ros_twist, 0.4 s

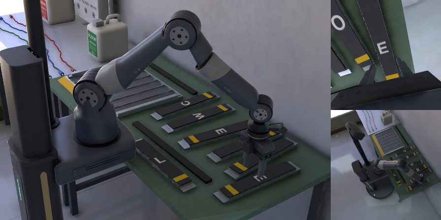R 428 -386 73, 0 -1 -100, -2 -100 1, 59. Base. Camera -525 -1282 1026, 48 72 -50, 83 -55 2

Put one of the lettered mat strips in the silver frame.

twist: {linear: {x: 0.067, y: -0.005, z: -0.083}, angular: {x: 0.01, y: -0.01, z: 0.00}}
gripper: {position: 0.059}
cmd_vel: {linear: {x: 0.000, y: 0.000}, angular: {z: 0.000}}
